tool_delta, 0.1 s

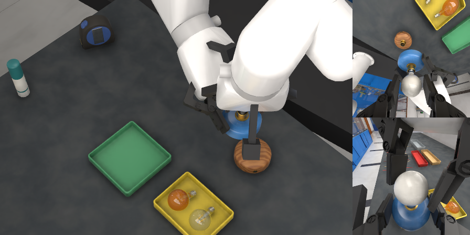R 103 825 563, 48 38 -79, -86 0 -52, 69. L 107 767 545, 1 93 37, -100 -1 3, 48. Camera 969, -1 83 56, 100 1 0

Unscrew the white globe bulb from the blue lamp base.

R500500500500500500489 L499505501520499547500
